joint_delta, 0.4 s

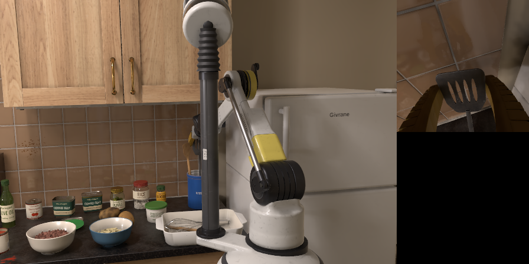R joints -51 45 118 -20 35 -154, 621 656 278, 66 52 -54, 60 -80 -3, 74. Torso joints 230. Camera -989 -427 625, 82 55 -15, 56 -83 -2

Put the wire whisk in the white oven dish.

R499493499499503505497
